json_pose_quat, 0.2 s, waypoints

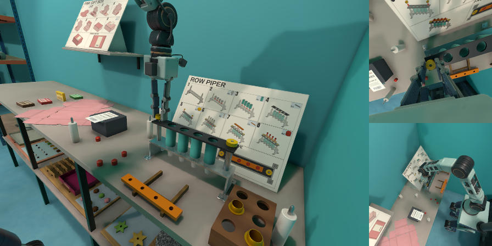R 500 -102 971, 1 0 -100, -8 -100 0, 28. Base. Camera 89 -453 1165, 79 48 -39, 54 -83 8
{"arm": {"position": [0.500, -0.102, 0.971], "rotation": [0.000, -0.999, 0.042, -0.005], "gripper": 0.028}, "base": [0.000, 0.000, 0.000]}

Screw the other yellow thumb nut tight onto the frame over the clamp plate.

{"arm": {"position": [0.497, -0.102, 0.973], "rotation": [0.001, -0.963, 0.270, -0.001], "gripper": 0.018}, "base": [0.000, 0.000, 0.001]}
